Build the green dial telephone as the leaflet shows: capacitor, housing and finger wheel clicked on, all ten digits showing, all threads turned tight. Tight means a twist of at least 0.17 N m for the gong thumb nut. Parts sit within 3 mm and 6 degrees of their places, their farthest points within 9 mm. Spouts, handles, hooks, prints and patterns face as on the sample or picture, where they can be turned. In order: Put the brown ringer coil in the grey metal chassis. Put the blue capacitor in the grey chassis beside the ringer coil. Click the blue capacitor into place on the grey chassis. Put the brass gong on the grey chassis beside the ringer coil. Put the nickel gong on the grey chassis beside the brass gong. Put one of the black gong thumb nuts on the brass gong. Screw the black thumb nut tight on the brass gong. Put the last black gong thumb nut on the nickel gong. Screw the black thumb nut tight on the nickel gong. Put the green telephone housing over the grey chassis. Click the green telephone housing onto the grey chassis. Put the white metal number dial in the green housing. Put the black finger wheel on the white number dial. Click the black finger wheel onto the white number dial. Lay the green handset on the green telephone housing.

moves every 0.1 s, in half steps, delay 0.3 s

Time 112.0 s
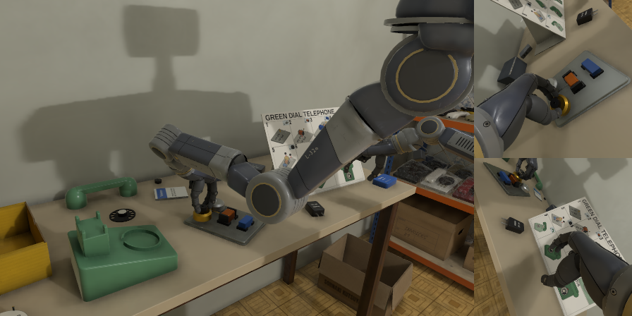C520 R601594487480593529407472524063t514507625i524585625m506586626r491540566l479539559e681573409 L480609449500600499461499408025t515473624i524434625m506433625r491460559l479461554e525569379

L502498500500396500500m500499500
L502498500500400502500i500499500r500500502l500500504e556518496
L500498502500400502500l500500502e554510518
L500498500500400500500r500500502e545500536
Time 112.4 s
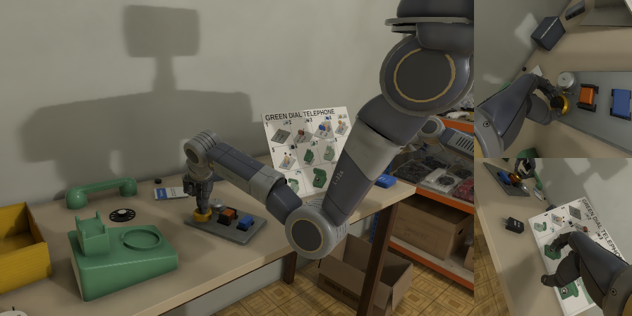C520 R601594487479593529407472524063t514507625i524585625m506586626r491540566l479539559e681573409 L480609449501600499530499405026t515474624i524433625m506433625r491460561l478461556e538577374

L502498500500410500500t500496500i500505500m500504500r499500504l501500501
L502500502498430502500
Lt500496500i500505500m500504500
L502498500500514500500i500502500m500501500
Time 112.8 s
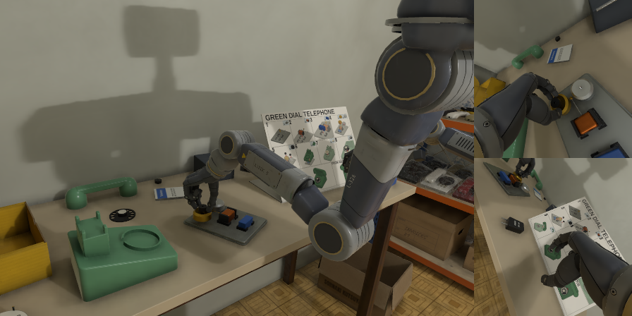C520 R601594487479593529407472524063t514507625i524585625m506586626r491540566l479539559e681573409 L480609449500600500591500458026t515474624i524433626m506433625r490460564l478461559e551579378

L502498498500554498500t500494499i499503499m500503499r500499498l500500498
L502500498500582498500t501490497i499504498m500504498r500500497e482506471
L500500500500596500500t500490497i499505498m500505498l501500497e461502466
L500500498500600500500t500490497r500500497
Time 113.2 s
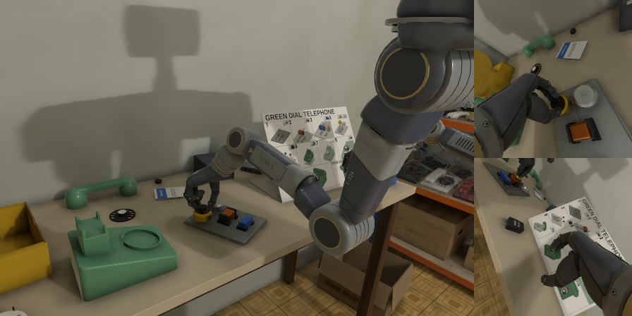C520 R601594487479593529407472524063t514507625i524585625m506586626r491540566l479539559e681573409 L480609449500600500589500454019t516470624i524437626m506436625r490460566l479461560e551579378

L500498498502602498500t499489497i499505499m500505498r500500497l501499497
L500498500502606498500e431476513
L500498500502606500500r500500497l500500498
L500498500502606500500l500500498
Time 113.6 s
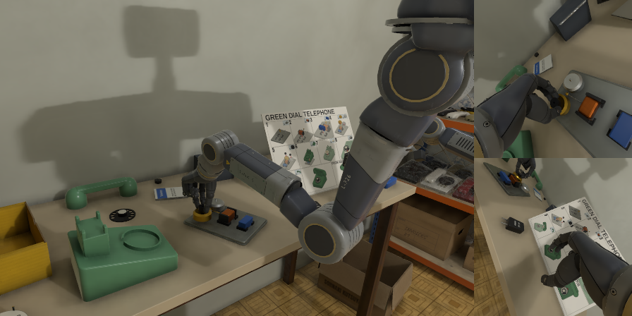C520 R601594487479593529407472524063t514507625i524585625m506586626r491540566l479539559e681573409 L481609449500600499534499406017t516469624i524438625m506437625r490460562l479461556e542578375

L500498500500606498500r500499497l500500498
L500498500500606498500
L500498500502598498500m500504499r500499498l500499498
L502498500502578500500
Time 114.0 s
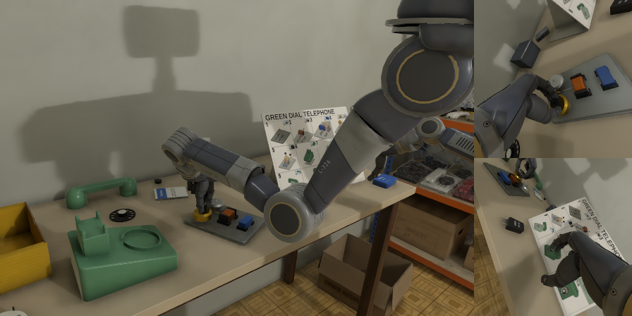C520 R601594487479593529407472524063t514507625i524585625m506586626r491540566l479539559e681573409 L480609449500600499455499411017t516469624i523439625m506437624r490460559l479460554e524568380

L502496500500552500500
L502496502500526500500t498489497r500499499l500499499
hold
hold
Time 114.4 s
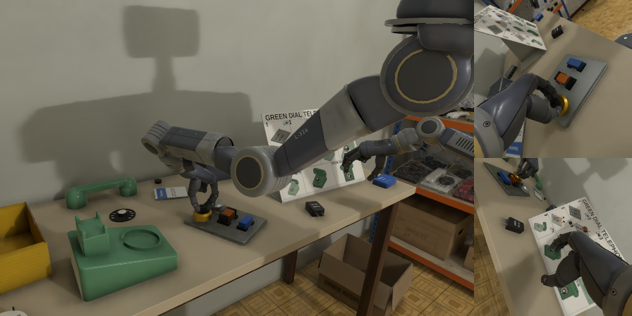C520 R601594487479593529407472524063t514507625i524585625m506586626r491540566l479539559e681573409 L480609449500600500413500451017t517469624i523438625m506437625r490459557l478459552e512554390

Lt498491498i500504499r500499499
L502498502498496500500t499496499i500502499m500502499
L502498502498478500500t500501500i500499500m500499500r500501500
L502498502500454500500t500502500i499498500m500498500r500501501
L502498502500424500500t500503500i499496500m500497500
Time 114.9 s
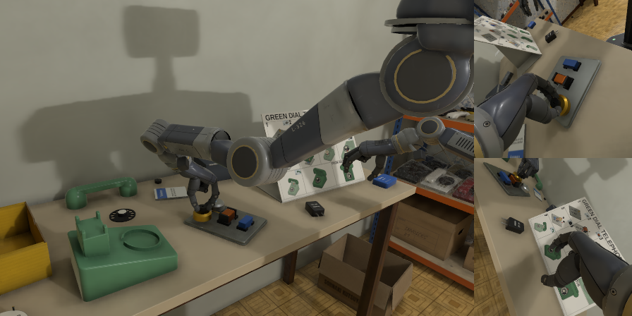C520 R601594487479593529407472524063t514507625i524585625m506586626r491540566l479539559e681573409 L480609449500600500411500454017t516469624i523438625m506437625r490458556l478458551e511553390

L502498500500404500500i500497500m500497500
L504498497500396500500
L504498497500394500500
L502498500500394500500
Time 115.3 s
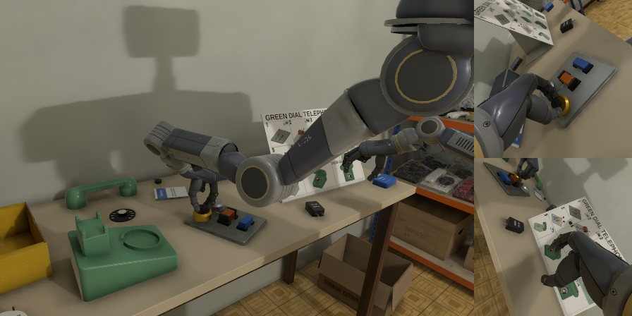C520 R601594487480593529407472524063t514507625i524585625m506586626r491540566l479539559e681573409 L480609450500600499432499426022t516473624i523436625m506435625r490459557l478458551e517562384

L500498500500396500500i500498500r500500503l501502502
L502500500500398502500t499501500m500499500r500501504l500501503
L502498500500400502500l501502506e557514500
L500498500500400502500r500501506e551506523
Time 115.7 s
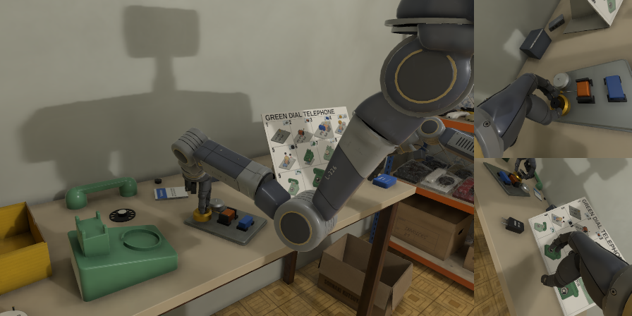C520 R601594487479593529407472524063t514507625i524585625m506586626r491540566l479539559e681573409 L480609449500600499507499400025t516474624i524434625m506433625r490459557l478458551e535576376

L502500502500400500500t499497500i500502500m500502500r500500506l501501505e539498537
L502500502500416500500t499495500i500504500m500504500
L502498500498438500500t500495500i500504500l500500502
L502498500498482500500t500499500i500499500m500499500
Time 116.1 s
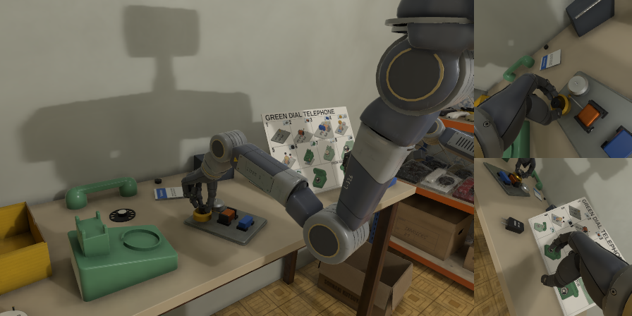C520 R601594487479593529407472524063t514507625i524585625m506586626r491540566l479539559e681573409 L480609449500600500575500434027t516474624i523432625m506432625r491460562l479461556e548579375

L502500500500528500500t501496499i500500499m500500499r500500499
L500500498500564500500t501492497i500502499m500502499r500500497l500500498
L500500498500588500500t501488497i499505499m500505499l501500497e474504468
L500498498500598500500t500489497r500500497e451498466
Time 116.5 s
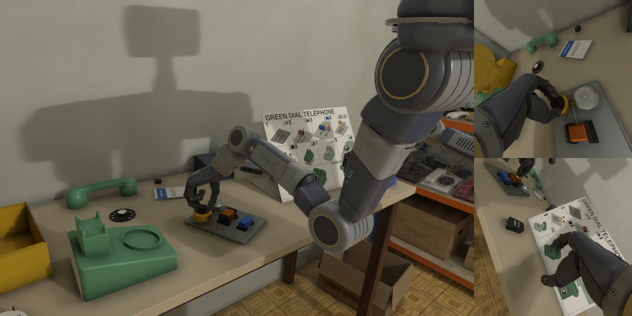C520 R601594487479593529407472524063t514507625i524585625m506586626r491540566l479539559e681573409 L480609449500600500596500471021t515471625i523436625m506435625r490460566l479461559e551578380

L498498498500602500500t500489497m500504499r500500497l501499497
L498500500502604498500t499489497i500504499m500505498
L498500500502604498500r499500497l500500498
L498498500502606500500r499500497l500500498
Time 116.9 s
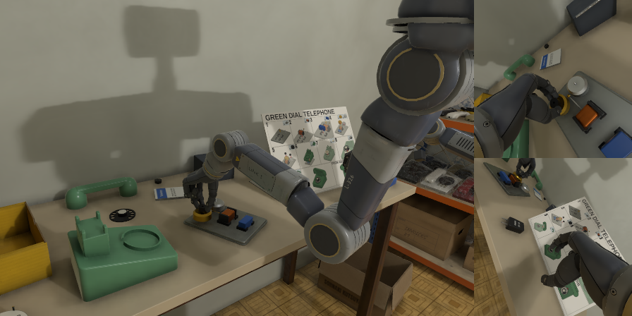C520 R601594487479593529407472524063t514507625i524585625m506586626r491540566l479539559e681573409 L481609449500600499555499416018t517469624i523436625m506436625r491460563l479461557e543578374

L498498500502608500500
L500498502502608498500m500503499r500499497l500500498
L500498502502606498500
L500498502502592500500t499495499i500501500m500501500r500500499
